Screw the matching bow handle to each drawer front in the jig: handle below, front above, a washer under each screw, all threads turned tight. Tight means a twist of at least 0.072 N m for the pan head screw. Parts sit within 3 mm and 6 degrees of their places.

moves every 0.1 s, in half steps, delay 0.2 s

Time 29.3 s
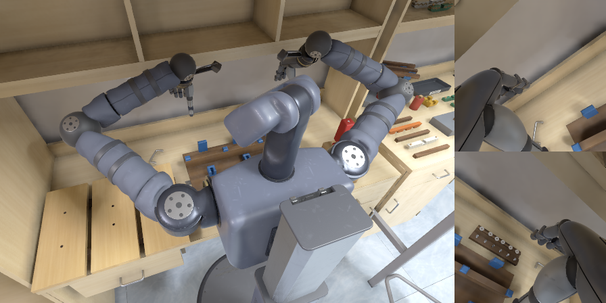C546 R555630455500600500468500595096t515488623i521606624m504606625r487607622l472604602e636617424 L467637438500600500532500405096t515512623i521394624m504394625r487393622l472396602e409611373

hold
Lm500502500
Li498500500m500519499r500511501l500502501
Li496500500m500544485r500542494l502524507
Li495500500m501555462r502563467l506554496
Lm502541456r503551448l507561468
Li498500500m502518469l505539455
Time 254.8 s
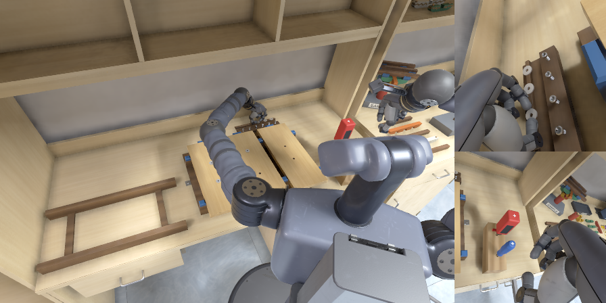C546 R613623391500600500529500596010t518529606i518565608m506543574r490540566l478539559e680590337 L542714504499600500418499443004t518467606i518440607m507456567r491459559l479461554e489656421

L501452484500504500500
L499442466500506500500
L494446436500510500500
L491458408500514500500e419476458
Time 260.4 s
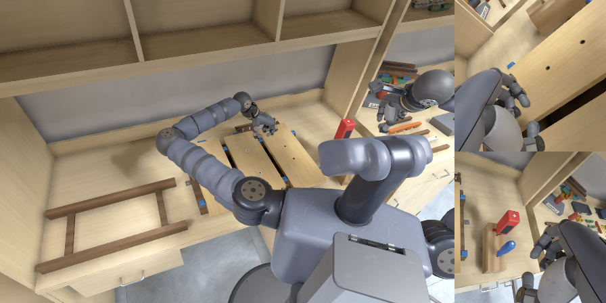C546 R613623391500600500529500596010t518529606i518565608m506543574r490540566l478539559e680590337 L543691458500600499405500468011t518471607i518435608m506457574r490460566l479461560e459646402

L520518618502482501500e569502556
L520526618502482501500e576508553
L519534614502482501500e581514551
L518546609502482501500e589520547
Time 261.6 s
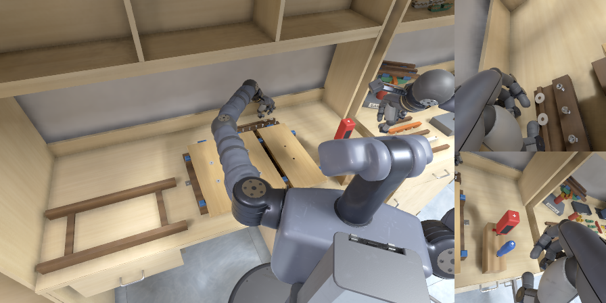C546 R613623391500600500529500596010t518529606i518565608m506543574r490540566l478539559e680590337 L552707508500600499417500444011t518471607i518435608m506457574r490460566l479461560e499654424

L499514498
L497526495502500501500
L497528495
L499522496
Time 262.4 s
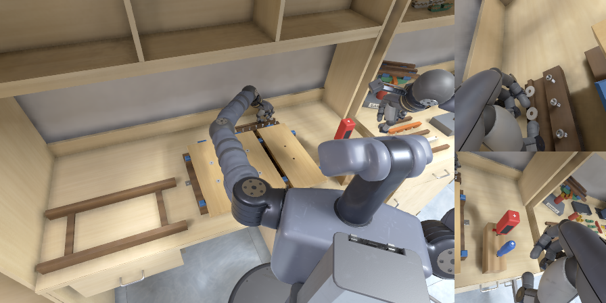C546 R613623391500600500529500596010t518529606i518565608m506543574r490540566l478539559e680590337 L551714507500600500417500444011t518471607i518435608m506457574r490460566l479461560e498658424

Lt500496500i500504501
Lt500495500
Li501505501
Lt500497500i501505500
Li501505500
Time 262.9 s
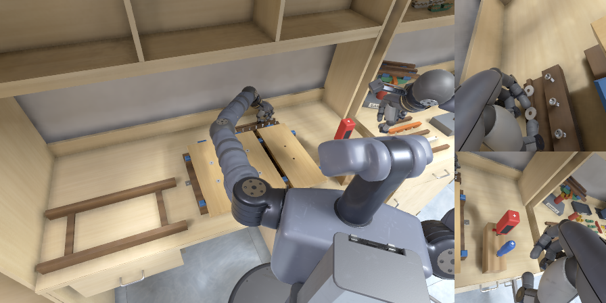C546 R613623391500600500529500596010t518529606i518565608m506543574r490540566l478539559e680590337 L551714507500600501417500443005t518468607i518438608m506457574r490460566l479461560e498658424

Lt500501499i500502499
Lt500498498i500503498m500500498r500500498l500500498
Lt501498497m500500497r500500497
Lt501495498i501504499m500500497l501500497
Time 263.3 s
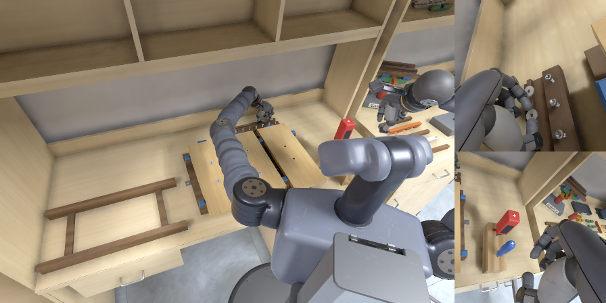C546 R613623391500600500529500596010t518529606i518565608m506543574r490540566l478539559e680590337 L551714507500600501417500443004t517468607i519441608m506457574r490460566l479461560e498658424

Lm500500497r500500497
Lt500496498m500500497r500500497l501500498
Lm500500497l500500498
Li500504498m500500497r500500497l500500498
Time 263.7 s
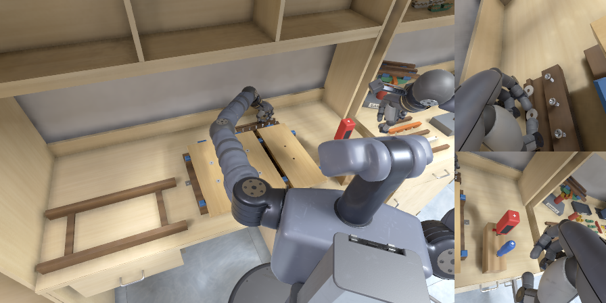C546 R613623391500600500529500596010t518529606i518565608m506543574r490540566l478539559e680590337 L551714507500600501417500444004t518468607i519441608m506456570r490460563l479461557e498658424

L500500500
L500492500m500500497r500499498l500499498
L500480500
L500468500
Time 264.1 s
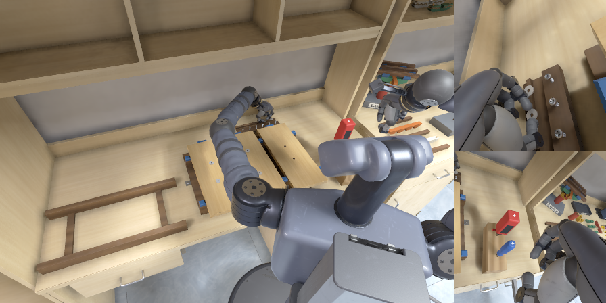C546 R613623391500600500529500596010t518529606i518565608m506543574r490540566l478539559e680590337 L551714507500600501417500444004t518468607i518440608m506456567r490460560l479461554e498658424

L501460496t500497498m500499500r500499499l500499499
L503450482500504500500t500498499i501503499m500499501r500499500l500499500e475470493
L509444463500510500500m500500502r500499501l500500501e463466491
L516452432500516500500m500500502r500500502e443474481
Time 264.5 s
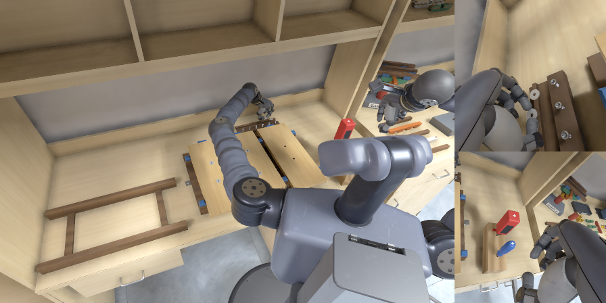C546 R613623391500600500529500596010t518529606i518565608m506543574r490540566l478539559e680590337 L552707506500600501417500444004t518468607i518440608m506456565r490459558l478459552e495653423

L524466405498524499500l501501502e434480475
L526472391498528499500
L526474389498528499500
L526472391498528499500m500500501
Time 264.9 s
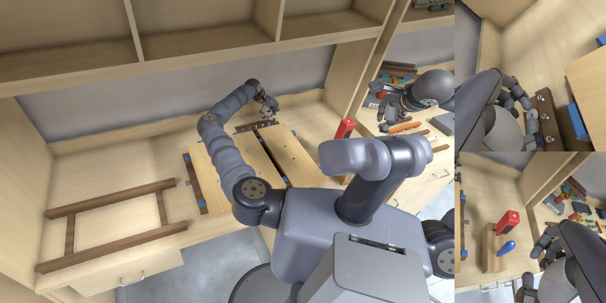C546 R613623391500600500529500596010t518529606i518565608m506543574r490540566l478539559e680590337 L555699493500600501412500453004t518468607i519441608m506456567r490458560l478459554e486649420

L526474391498528499500t500497498i500504498
L526474389498528499500t500496498i500505498m500500499r500500499l500500499e468488480
L527474391498528499500r500500498l500499498e477486485
L525478401498526499500m500500498e484490489
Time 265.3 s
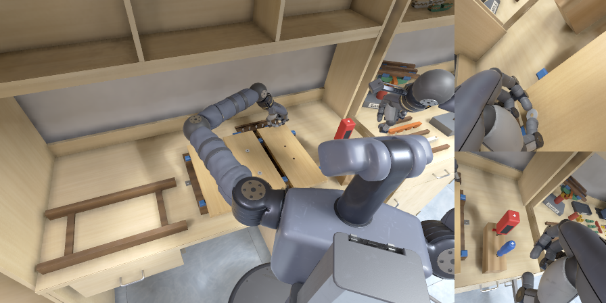C546 R613623391500600500529500596010t518529606i518565608m506543574r490540566l478539559e680590337 L560693470500600501404500472004t518468607i519441608m506456567r490458560l479460555e476647415

L521488414498522499500r499499498e490498493
L514510446498514499500m500500499e495504496
L505532474498508499500t500497498e500512500
L502528494i501504498e500510500
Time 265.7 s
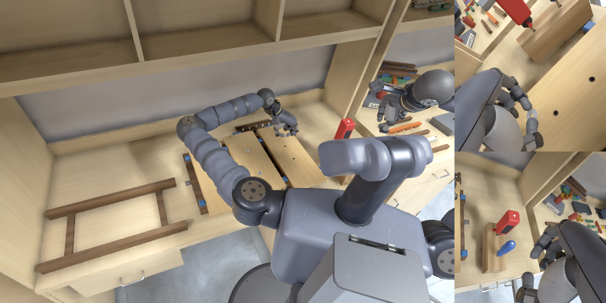C546 R613623391500600500529500596010t518529606i518565608m506543574r490540566l478539559e680590337 L565689449500600501400500490004t518468607i518441609m506456566r490458558l479459553e471645412

Lt500498499m500500501r500500501l500501501
Lm500500502r500501502
hold
L500502500m500500502l501500501
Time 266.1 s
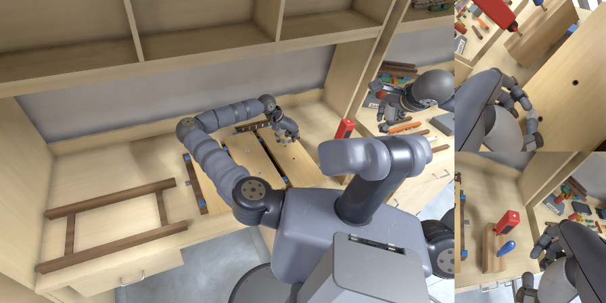C546 R613623391500600500529500596010t518529606i518565608m506543574r490540566l478539559e680590337 L566693446500600500400500494004t518468607i518441608m506456566r490458558l478459553e471647412

L500512500
L500522500
L501522502
L501518502502498501500
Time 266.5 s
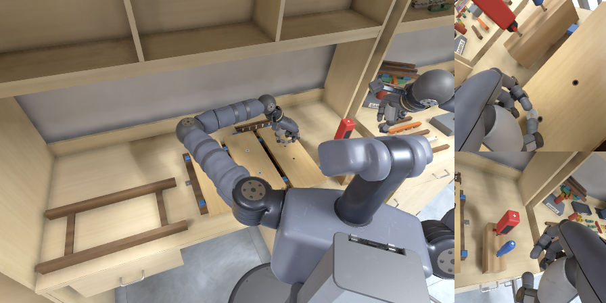C546 R613623391500600500529500596010t518529606i518565608m506543574r490540566l478539559e680590337 L566694446500600500400500494004t518468607i518441608m506456568r490459560l479460554e471647412

L500516500
L500514500i500503499
L500508500t500499500i500501500
Lt500501500i500499500
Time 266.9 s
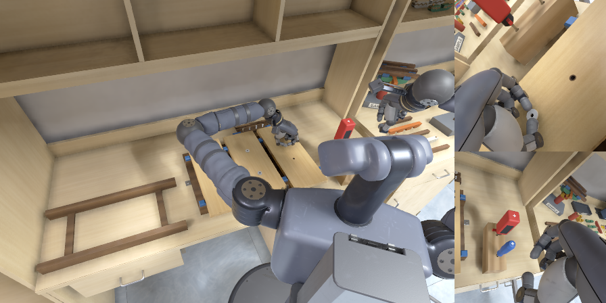C546 R613623391500600500529500596010t518529606i518565608m506543574r490540566l478539559e680590337 L566699446500600500400500493004t518468607i518441608m506456568r490459560l479460554e471649412

Lt500502500i500497500
Lt500504500i500496500
Lt500505500i499495500
Lt500505501i499493500m500500503r500500502l500500502
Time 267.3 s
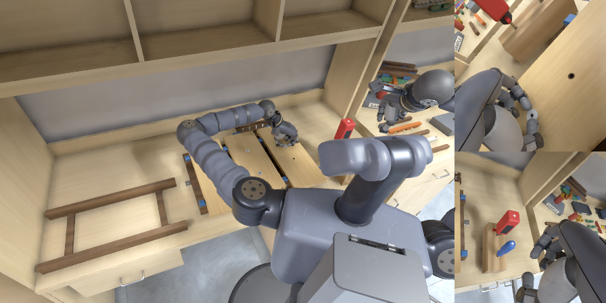C546 R613623391500600500529500596010t518529606i518565608m506543574r490540566l478539559e680590337 L566699446500600500400500493006t518469607i518440608m506456568r490459560l479460554e471649412

Lt500502500i499494500m500501504r500500503l500501504
Lt499501499i499495500m500501505r500499503
Lr500500502l501501503
Lt499500499m500500502r500501503
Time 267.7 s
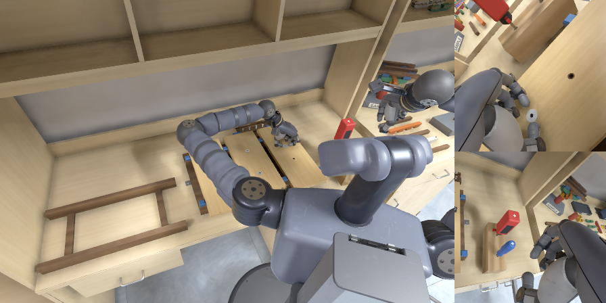C546 R613623391500600500529500596010t518529606i518565608m506543574r490540566l478539559e680590337 L566699446500600500400500493014t518474607i517433608m506456571r490459562l478460557e471649412

Lt500497499i500503499
Lt501495499i501505499m500500497r500500498l500499498
L500498500l501500497
L500484500m500500497l501500497
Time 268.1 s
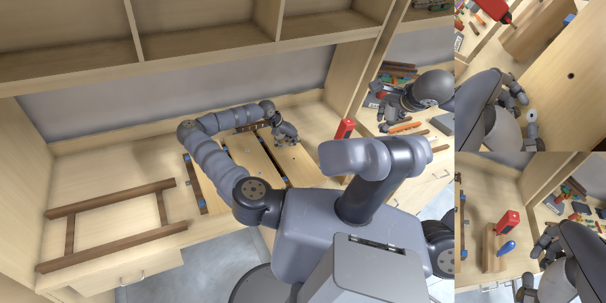C546 R613623391500600500529500596010t518529606i518565608m506543574r490540566l478539559e680590337 L566700446500600501400500493011t517471605i517434607m506457573r490459565l479461559e471649412

L499468504t500501501i500499501m500500503r500501503l500500502
L498458520500496500500i500501501m500500503r500501503
L496460543498490499500i499499501m500500503r500500502l500500502
L493474573498482499500r500500501l500500501e523488515
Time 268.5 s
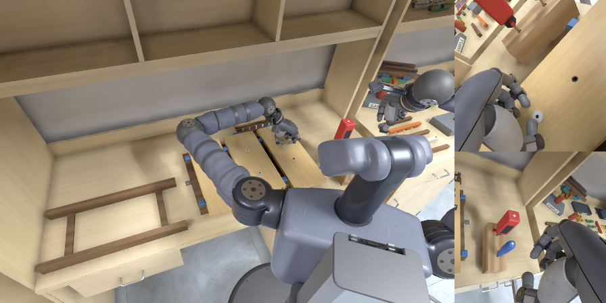C546 R613623391500600500529500596010t518529606i518565608m506543574r490540566l478539559e680590337 L566694448500600501400500492009t518470606i518435607m506457573r490460565l479461558e471647412

L492490598500476500500i500499500e532488520
L489500609500474500500
L488502611502474501500
L488502611502474501500
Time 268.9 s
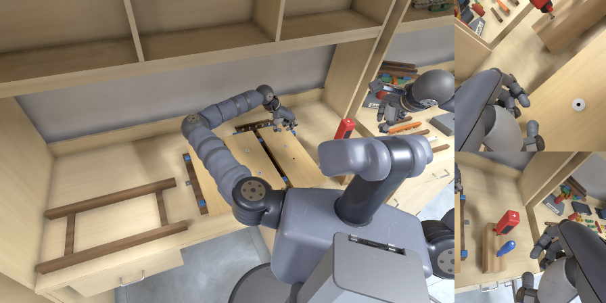C546 R613623391500600500529500596010t518529606i518565608m506543574r490540566l478539559e680590337 L564691464500600499402500479010t518471606i518435608m506457574r490460566l478461559e475645414

L489508609502474501500
L490520605502474501500e559506526
L491534604502474501500e567508526
L491548595502476501500
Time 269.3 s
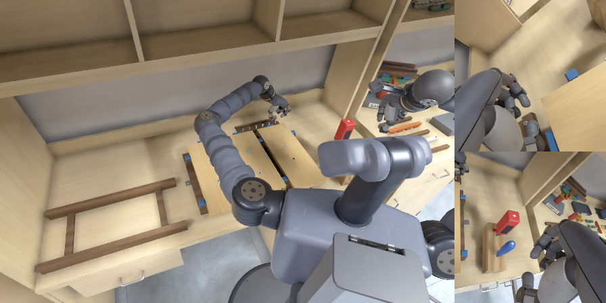C546 R613623391500600500529500596010t518529606i518565608m506543574r490540566l478539559e679590337 L562692487500600499408500461010t518471606i518435608m506457574r490460566l478461559e485647420

L492558585502480501500
L496558565502484501500
L497550545502488501500
L497530524
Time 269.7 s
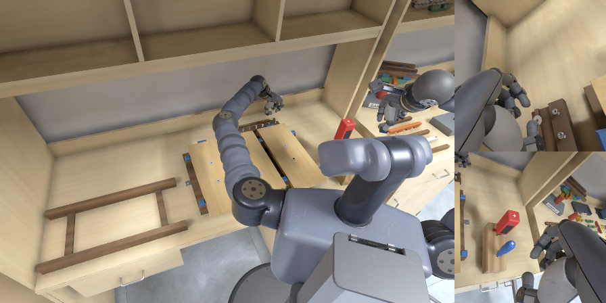C546 R613623391500600500529500596010t518529606i518565608m506543574r490540566l478539559e680590337 L560702506500600499415500447010t518471606i518435608m506457574r490460566l478461559e501650425

hold
L500500500
hold
L500502500
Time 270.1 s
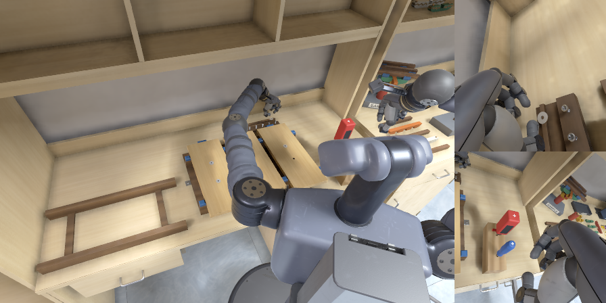C546 R613623391500600500529500596010t518529606i518565608m506543574r490540566l478539559e680590337 L560707511500600500418500443010t518471606i518435608m506457574r490460566l478461559e510654426

L502514499
L505526497
L505528497
L502522499
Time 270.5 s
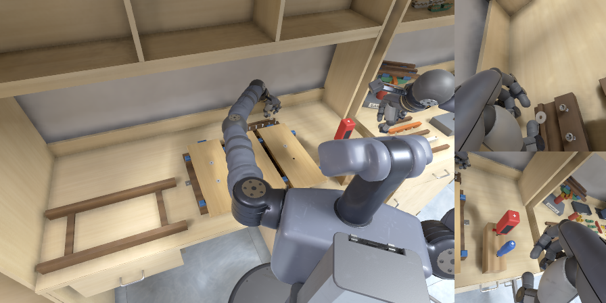C546 R613623391500600500529500596010t518529606i518565608m506543574r490540566l478539559e680590337 L560710510500600500418500443010t518471606i518435608m506457574r490460566l478461559e509656426

L501518498
L501516498
hold
L500502500
